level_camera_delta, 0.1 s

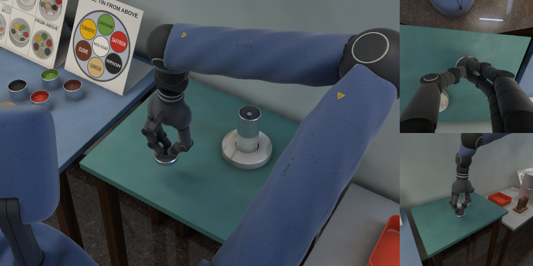R -68 1041 978, -6 100 4, -85 -7 52, 3, tips 0 -12 176, 15 15 178, -15 12 178. Base. Camera 1150, 1 71 70, 100 -1 0

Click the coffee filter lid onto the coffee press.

R535468516500500500497t500509496i500492497m500493498 B500500500
